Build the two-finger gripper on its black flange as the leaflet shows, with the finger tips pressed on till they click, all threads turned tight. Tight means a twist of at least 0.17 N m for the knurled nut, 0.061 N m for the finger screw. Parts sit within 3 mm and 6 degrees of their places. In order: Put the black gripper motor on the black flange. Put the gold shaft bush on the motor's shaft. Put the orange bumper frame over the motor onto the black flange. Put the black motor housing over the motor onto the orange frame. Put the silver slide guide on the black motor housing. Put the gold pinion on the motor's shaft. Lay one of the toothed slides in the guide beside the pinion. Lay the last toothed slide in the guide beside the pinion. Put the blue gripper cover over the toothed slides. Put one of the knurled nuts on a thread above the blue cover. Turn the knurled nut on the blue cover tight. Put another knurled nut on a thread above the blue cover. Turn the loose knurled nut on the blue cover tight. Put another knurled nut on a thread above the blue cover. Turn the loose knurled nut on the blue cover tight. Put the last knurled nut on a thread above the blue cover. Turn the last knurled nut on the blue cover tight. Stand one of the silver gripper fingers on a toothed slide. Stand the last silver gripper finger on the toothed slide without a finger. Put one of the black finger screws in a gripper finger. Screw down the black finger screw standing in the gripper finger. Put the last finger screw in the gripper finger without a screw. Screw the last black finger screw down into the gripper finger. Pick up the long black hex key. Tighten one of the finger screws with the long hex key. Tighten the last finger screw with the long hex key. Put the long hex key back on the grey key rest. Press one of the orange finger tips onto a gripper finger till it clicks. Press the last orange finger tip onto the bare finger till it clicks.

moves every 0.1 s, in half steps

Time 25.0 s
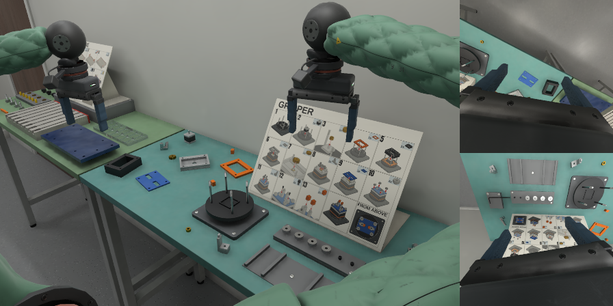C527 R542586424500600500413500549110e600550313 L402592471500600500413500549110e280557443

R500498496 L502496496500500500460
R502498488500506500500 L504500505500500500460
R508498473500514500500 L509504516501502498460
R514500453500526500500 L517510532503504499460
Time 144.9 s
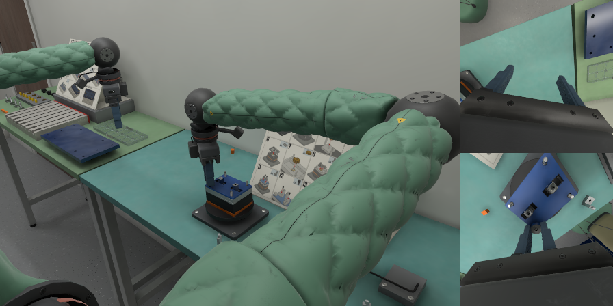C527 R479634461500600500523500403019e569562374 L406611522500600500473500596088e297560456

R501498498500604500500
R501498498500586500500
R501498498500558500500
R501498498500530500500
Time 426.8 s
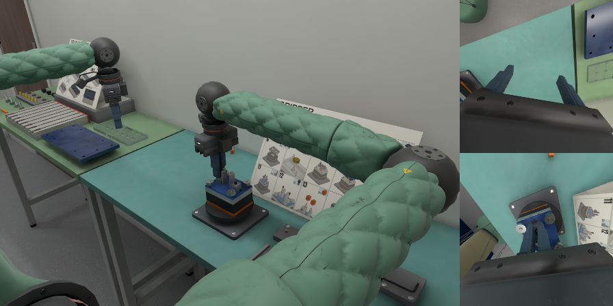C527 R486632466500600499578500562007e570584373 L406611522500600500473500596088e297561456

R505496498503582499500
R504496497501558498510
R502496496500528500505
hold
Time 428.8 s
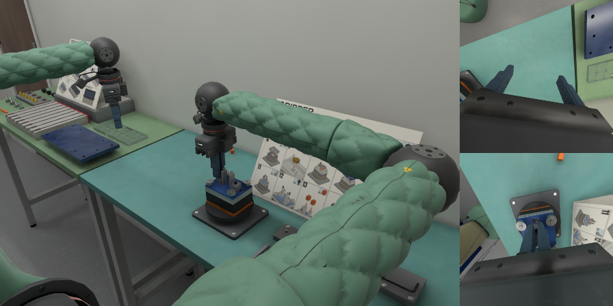C527 R485632466500600500574500568007e570584372 L406611522500600500473500596088e297560456

R504496500502596501500
R504496500502580501510
R504498497500550500505
R502498496500522500500
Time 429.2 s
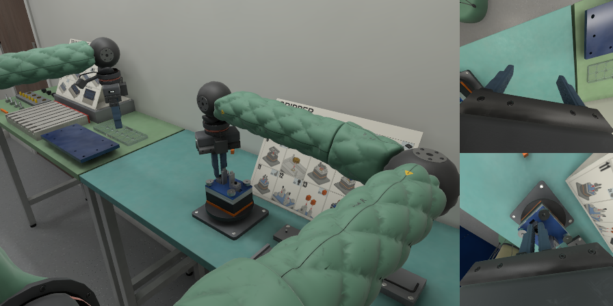C527 R486632466500600500597500523012e571585372 L406611522500600500473500596088e297560456

hold
hold
hold
R499496497500454500500
R496496495500410500500
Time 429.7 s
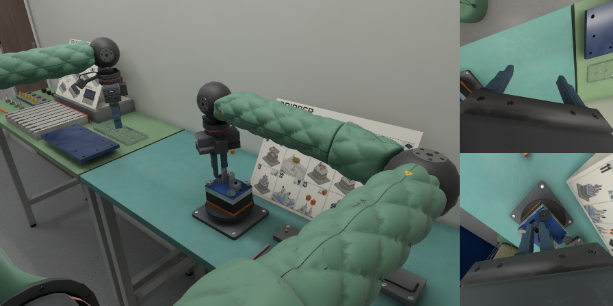C527 R486632466500600500593500536012e571585372 L406611522500600500473500596088e297560456

R495496493500394500500
R495496493500392500500
R497496494500400500500
R499496493500412500488
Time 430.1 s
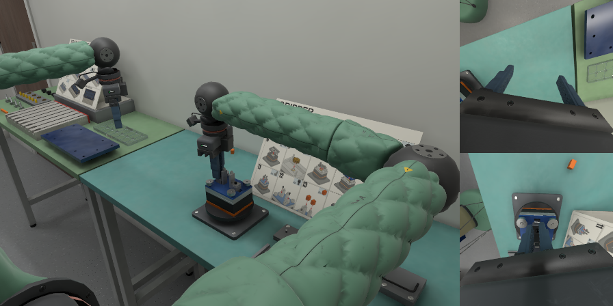C527 R485632465500600500542500591012e571584372 L406611522500600500473500596088e297560456

R501498494500440500500
R500498496
R499498497500496500500
hold
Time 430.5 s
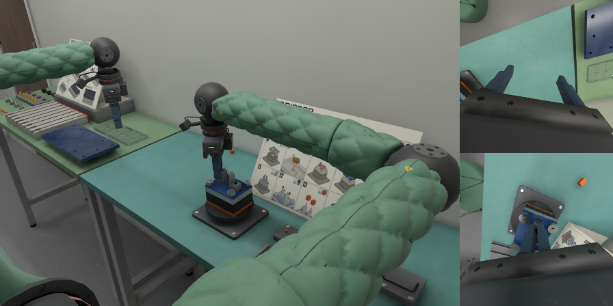C527 R485632465501600500516500599007e571583372 L406611522500600500473500596088e297560456

R501496498502528501500e494504506
R502496501502572501500
R504498502500600500500
R504498502500606500500
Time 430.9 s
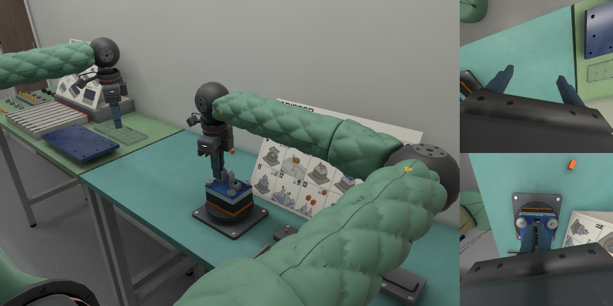C527 R485632466500600500557500582007e571584372 L406611522500600500473500596088e297561456

R504496500500606500500
R504496500500598500500
R505496498500580500510
R504496497501544498506
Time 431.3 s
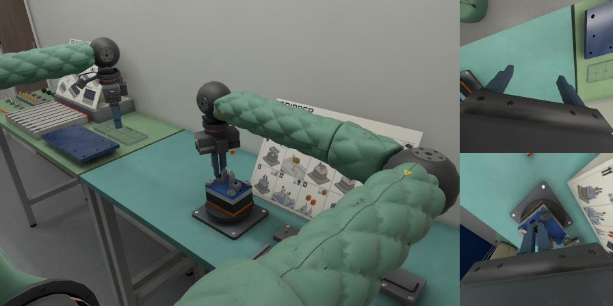C527 R486632466500600499595500531007e570585372 L406611522500600500473500596088e297560456

hold
hold
hold
hold
R499498497502486501500
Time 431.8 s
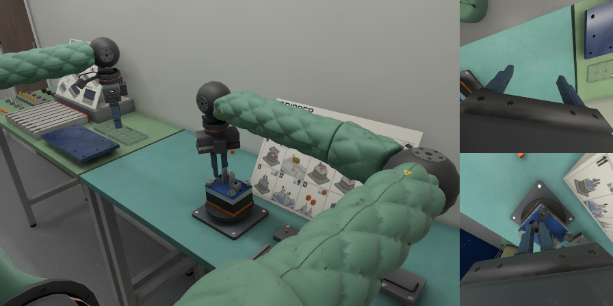C527 R486631466501600500598499519013e570585372 L406611522500600500473500596088e297560456

R497498496502446501500
R496498495500410500500
R495496493500394500500
R495496493499392502500
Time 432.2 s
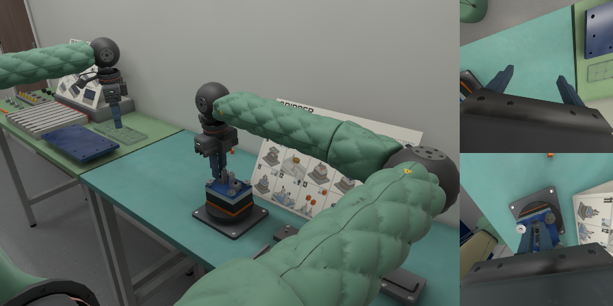C527 R485632466501600500572500569013e571584372 L406611522500600500473500596088e297560456

R498496492499400502500
R499496493500408500487
R500496496500438500500
R500498496
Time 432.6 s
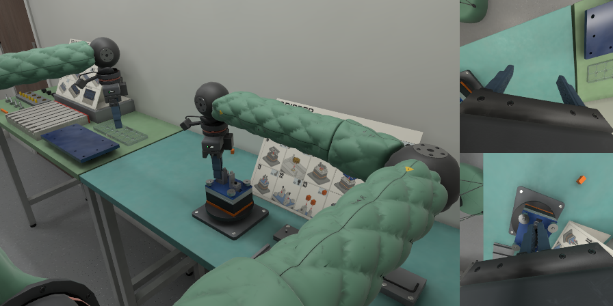C527 R485631465500600500517500598007e571583372 L406611522500600500473500596088e297560456

R500498496500496500500
R501498498500504500500
R501498498500538500500e493500508
R502498501500580500500
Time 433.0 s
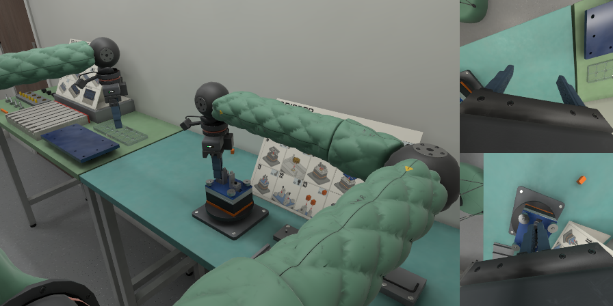C527 R485632465500600500527500596007e571583372 L406611522500600500473500596088e297561456

R504498502500602500500
R504498502501608498500
R504498500501604498500
R504498500502594501500
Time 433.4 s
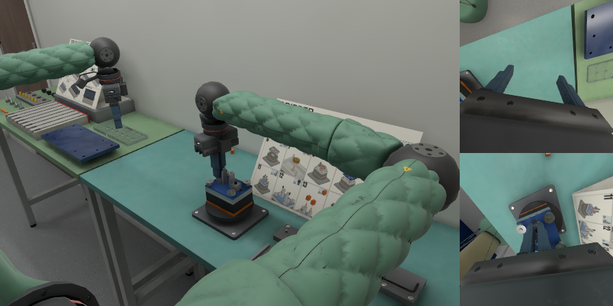C527 R486632466501600499586500550007e570583373 L406611522500600500473500596088e297561456

R505498498502574501510
R504498497500538500506
hold
hold
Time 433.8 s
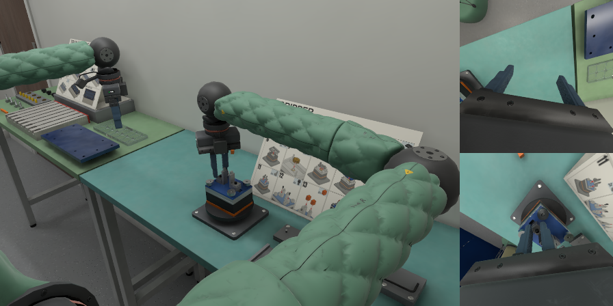C527 R486632466500600500598500518017e571584372 L406611522500600500473500596088e297561456

hold
hold
R499496497500480500500
R496496495500438500500
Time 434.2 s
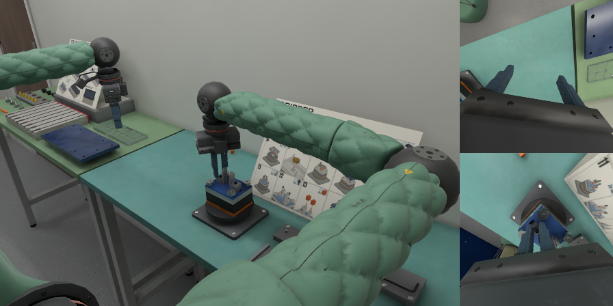C527 R486632466500600500598500520013e571584372 L406611522500600500473500596088e297561456

R494496494500404500500
R497496494502394501500
R497498494502394501500
R498498492500398500500
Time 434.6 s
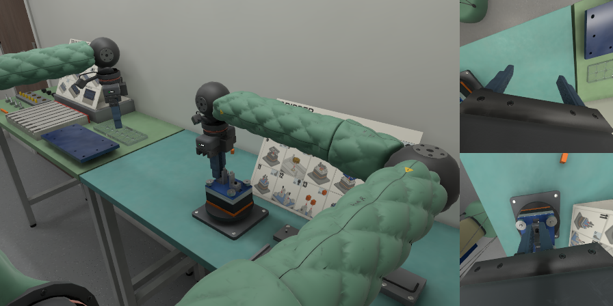C527 R485632466500600500554500584013e571583372 L406611522500600500473500596088e297561456

R498498492500412500487
R500496496500448500500
hold
R502496496500498500500
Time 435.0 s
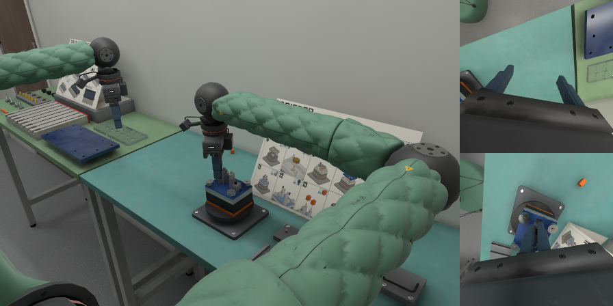C527 R485632465500600500516500599007e571583372 L406611522500600500473500596088e297561456

R501496498500508500500
R501496498500546500500
R502496501500586500500
R504498502500604500500
